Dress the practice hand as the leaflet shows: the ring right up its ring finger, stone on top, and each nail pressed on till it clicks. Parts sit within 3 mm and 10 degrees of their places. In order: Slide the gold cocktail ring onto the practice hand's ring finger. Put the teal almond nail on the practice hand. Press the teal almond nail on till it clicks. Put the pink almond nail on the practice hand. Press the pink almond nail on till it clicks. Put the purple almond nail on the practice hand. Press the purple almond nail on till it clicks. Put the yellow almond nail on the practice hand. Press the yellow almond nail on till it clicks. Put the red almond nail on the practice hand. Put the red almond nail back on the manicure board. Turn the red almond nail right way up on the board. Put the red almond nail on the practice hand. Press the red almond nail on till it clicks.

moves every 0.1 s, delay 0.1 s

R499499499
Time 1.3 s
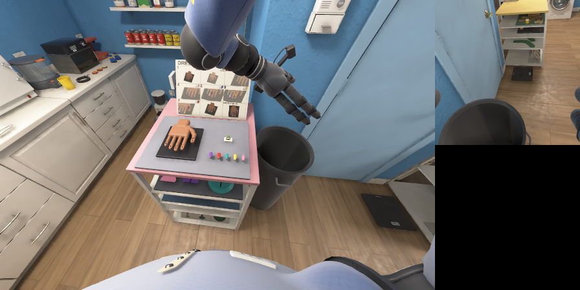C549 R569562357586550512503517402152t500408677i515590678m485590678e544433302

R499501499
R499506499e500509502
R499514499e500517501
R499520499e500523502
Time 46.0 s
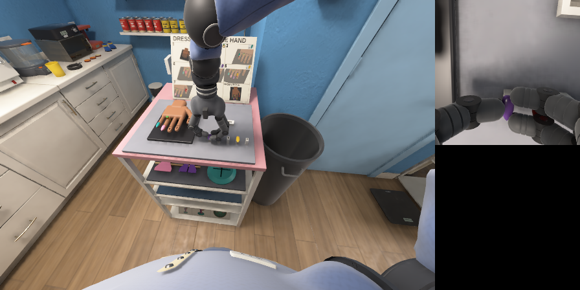C549 R495599349500600500599500488004t500485659i515512661m485511661e591463334

hold
Ri500496498
Rt500503498
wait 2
R498493499
R497486499501500500500e501492492
R495477498503500501500e504487487
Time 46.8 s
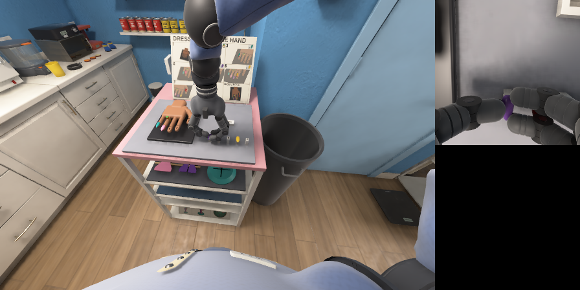C549 R495599349500600500599500488002t500486658i515511660m485511660e591462333

R492472497506500503500e509486484
R488473498510500506500e513487483
R485478497512500508500
R479485497514500509500
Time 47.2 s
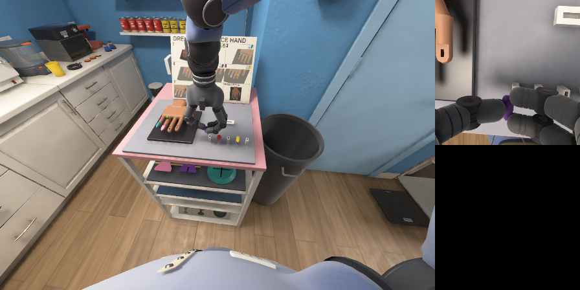C549 R492588348495600509599506488002t500486658i515511660m485511660e594456326

R472492497513500508500
R462497498e472495505
R456499498501500499500e456495508
R457500499494500494500e449499511
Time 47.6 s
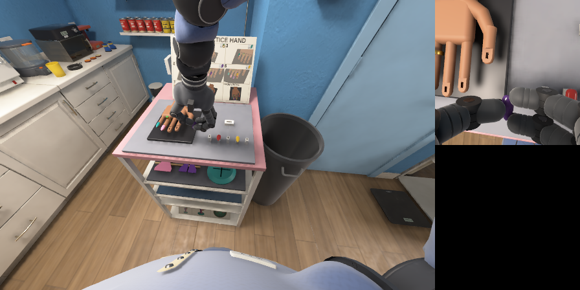C549 R482584348486596524598517490002t500486658i515511660m485511660e589452325

R462501499489500491500e449503512
R466504500489500491500e450506512
R470508499491500492500e453509512
R477509498494500495500e466509509
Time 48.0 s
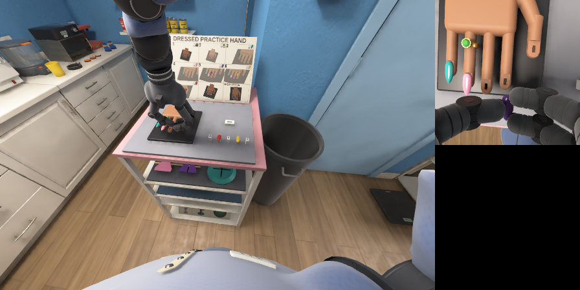C549 R464585348497599512599505488002t500486658i515511660m485511660e566453329

R485507498
R493503499
hold
hold
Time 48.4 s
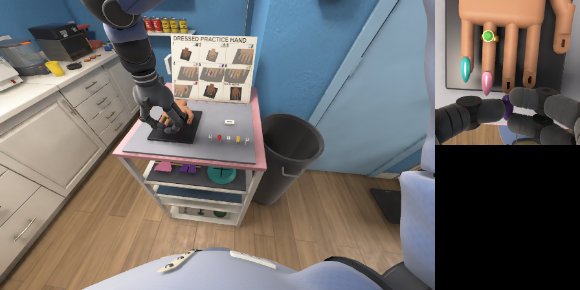C549 R457588348501600507599499488002t500486658i515511660m485511660e556455331

R500502505500499500500
R501504510500498500500
R501506509
R500507504500499500500
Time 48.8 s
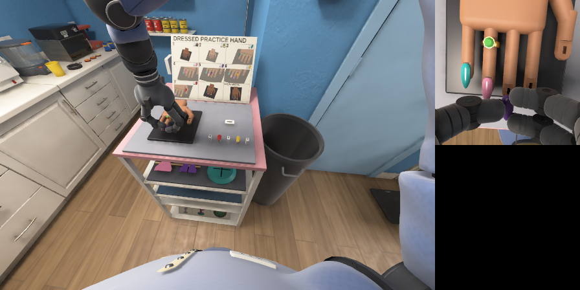C549 R458589350501600507599500490002t500486658i515511660m485511660e556456332

R499506500
R499504499
hold
R499502499
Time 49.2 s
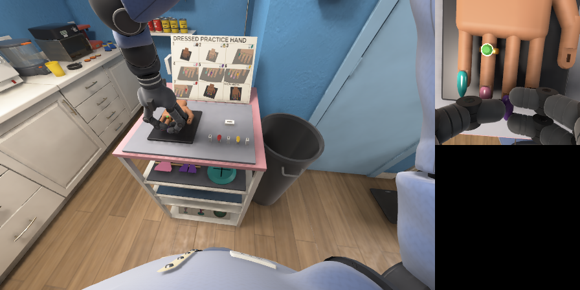C549 R458592351501600507600500491002t500486658i515511660m485511660e556457334

hold
hold
R499499499500500500500
hold
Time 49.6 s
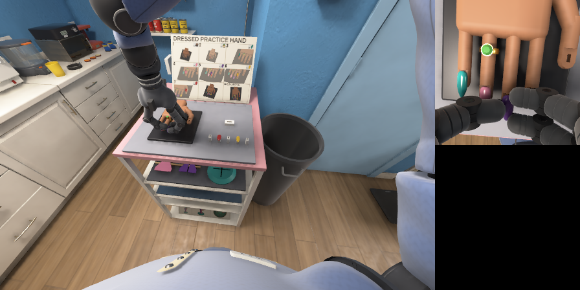C549 R458592352501600507600500491002t500486658i515511660m485511660e556458334

hold
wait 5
Rt500502499i500498499
Rt500501500i500499500m500499500
Rt500499500i500501500m500501500
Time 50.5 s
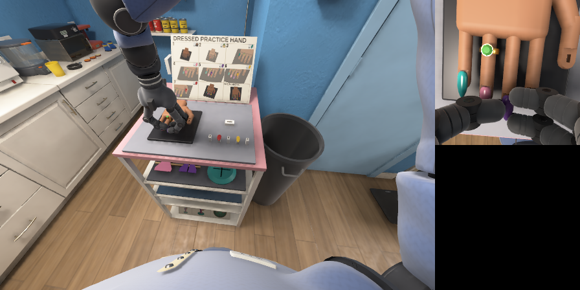C549 R458592351500600507600500491002t500486658i515511660m485511660e556457334

Rt500497500i500503500m500503500
Rt500496500i500504500m500504500
hold
hold
Rt500498501
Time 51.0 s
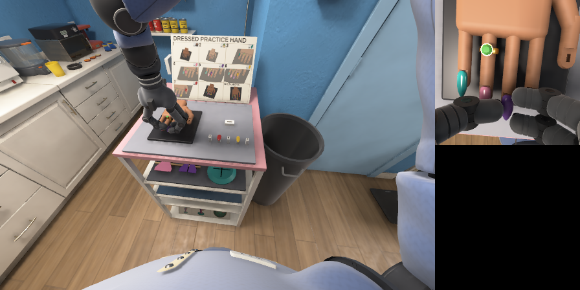C549 R458592351500600507600500491008t500484657i515514660m485514660e556457334

R499498499t500498501
R500495499500500499500
R503494500500501497500
R506496501500502494500t500501500i500501500m500501500
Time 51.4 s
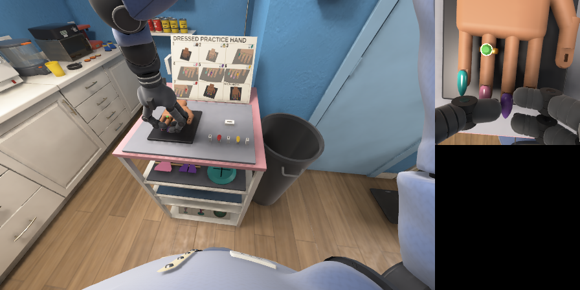C549 R458591351501600507600500491010t500482658i515515660m485515660e556457333

R507500501499503492500
R503505500
R500507499500501498500
R500508499
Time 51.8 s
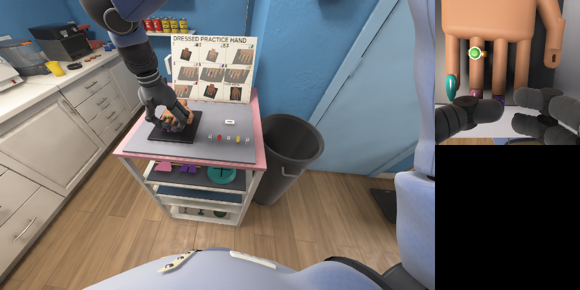C549 R461591352509599505599492488009t500484657i515516660m485516660e552456332

R499509499t500499503
R500508499t500498504
R501507499t500497506
Rt500495507
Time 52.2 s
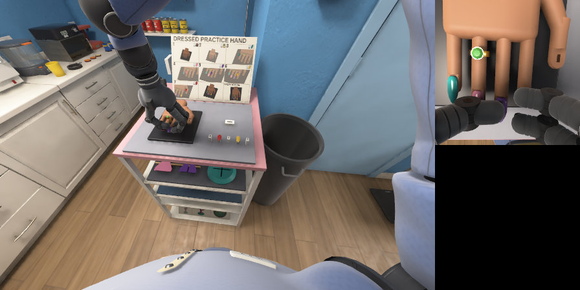C549 R460592352509599506599492487007t500486654i515516660m485516660e550457333

hold
Rt500494508
Rt500493509
R502505499t500492509
R504498499
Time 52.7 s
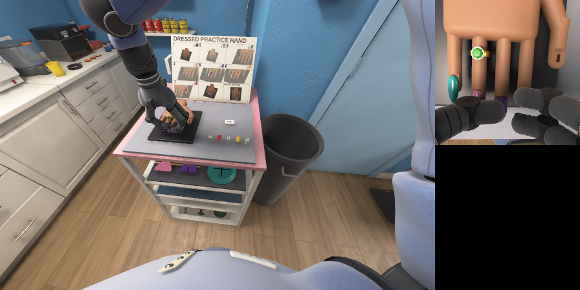C548 R460592352508599506599492487007t500486656i515516660m485516660e551457333

R508490498500500500500t500491509
R519482496504500504500
R531477493509500507500e552483484
R543482490512500509500t500503496e564485481
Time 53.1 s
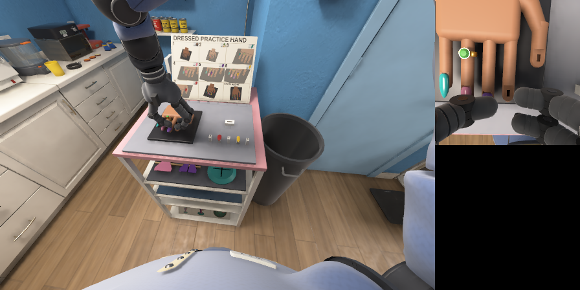C549 R464587351506599508599495487015t500478664i515516660m485516660e558454330

R549492489513499510500t500505494e571493483
R552499490511499509500t500505495e572501485
R552500491507500507500t500503497e569505485
R551499491499500502500e562508486
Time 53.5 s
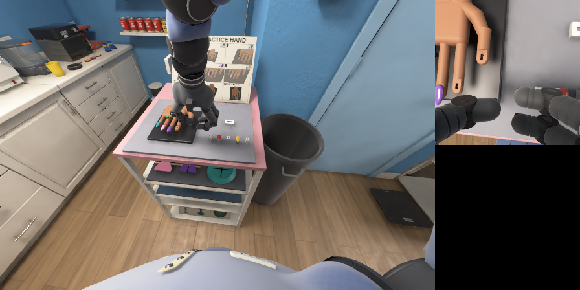C549 R484583348492596526599511489012t500481660i515516660m485516660e587450322

R551499492492499497500e554511488
R549501493487499494500e544513491
R546504494484500492500e533513495
R538510495485500493500e521513501
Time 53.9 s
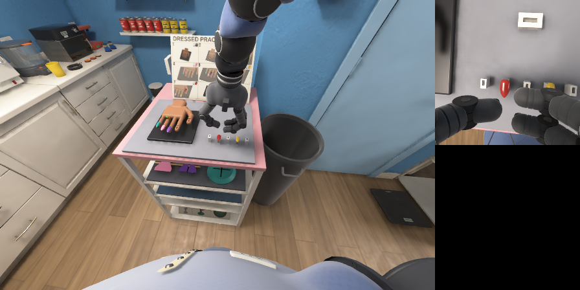C549 R509584344493599515599508488010t500483658i515516660m485516660e611454316

R529516496488500494500
R519515497493500496500
R511511498497500498500
R505505498
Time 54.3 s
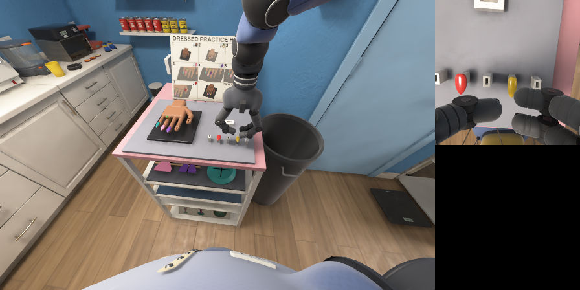C549 R520590342499600501599501488010t500483658i515516660m485516660e618459317

R500501498
hold
hold
R500505503
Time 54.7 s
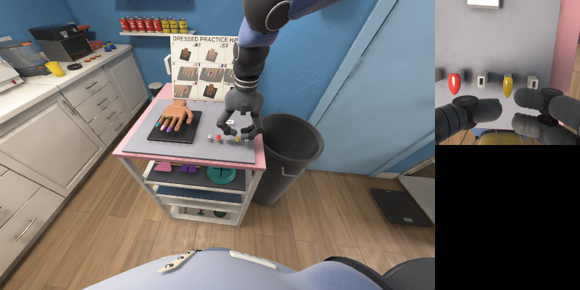C549 R522591342500600500599500488010t500483658i515516660m485516660e619460318

R500511507
R499513507499500500500
R499512505
R500511501
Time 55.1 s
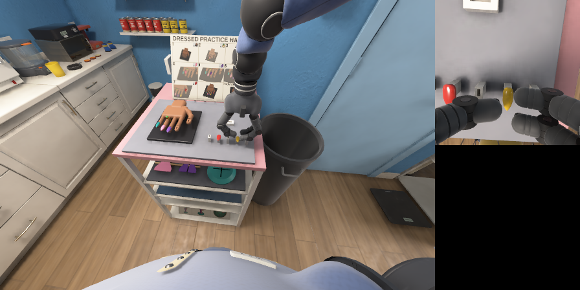C549 R522596345500600499599500488010t500483658i515516660m485516660e618462321

R500508499e498503504
R499504499e498501502
Re500502501
hold
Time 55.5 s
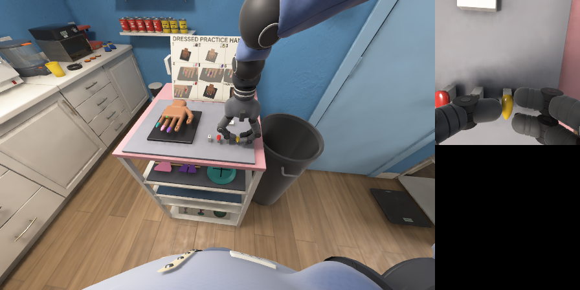C549 R522600345500600499599500488010t500483658i515516660m485516660e617464323

hold
Rt500504500i500496500m500496500
Ri500495500m500495500
Rt500504500i500495500m500495500
Rt500504500i500495500m500495500
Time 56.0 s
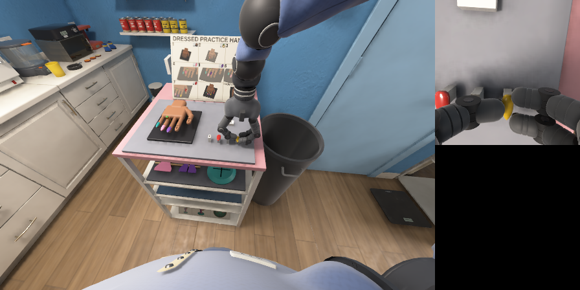C549 R522599345500600499599500488004t500486658i515512660m485512660e617464323

Rt500499500i500499500m500498500
Rt500502498i500497498m500498498
hold
Rt500504498i500496498m500497498
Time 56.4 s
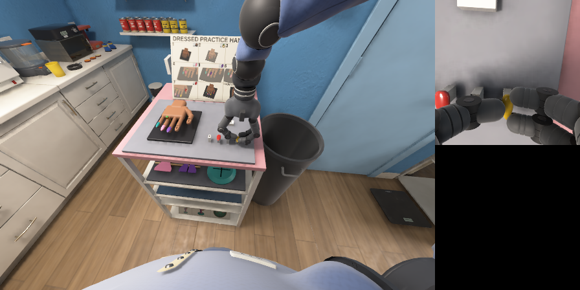C549 R522599345500600499599500488002t500486658i515512661m485510660e617464323

hold
hold
R498492499t500504498i500495498
R497484499501500500500t500505498
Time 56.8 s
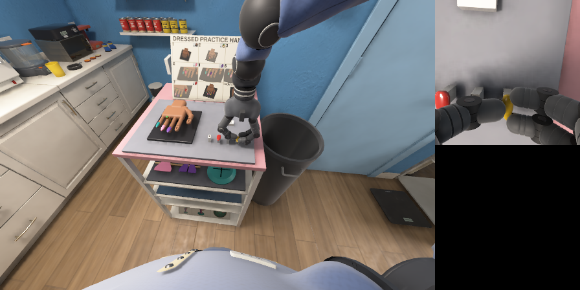C549 R522599345500600499599500488002t500486658i515512661m485510660e617464323

R493472499504500501500t500503498i500496498
R487466499507500503500
R476470499511500505500e500486484
R465480500514500507500e491487491
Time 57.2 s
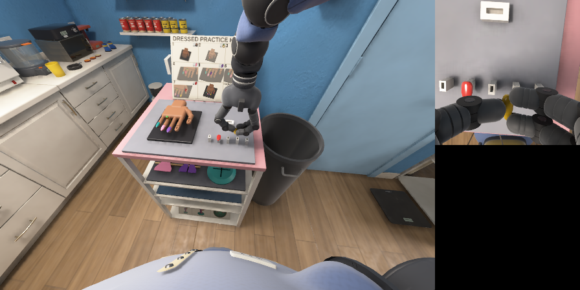C549 R518587345497600507599504488002t500486659i515511660m485510660e619459317

R454490501516500508500e478490502
R448497502514500507500e466492512
R444501502506500503500e451493518
R443501503498500498500e442495521
